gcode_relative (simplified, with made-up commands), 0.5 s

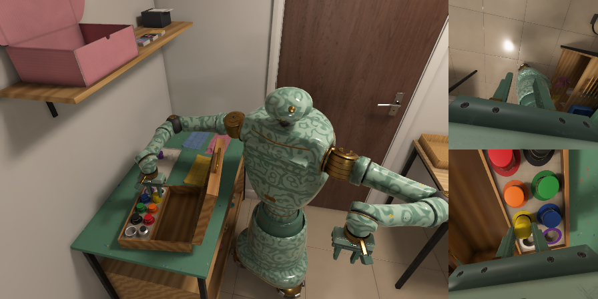R 486 -417 874, -1 -1 -100, 51 -86 0, 31. L 344 369 947, 0 0 -100, 37 -93 0, 41. Base. Camera 944 355 1750, -63 -50 -60, -61 79 -2

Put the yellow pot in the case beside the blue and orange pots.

T1 G91 G1 X-0.5 Y-0.3 Z-9.9 A0.0 B0.0 C0.0 S1.0
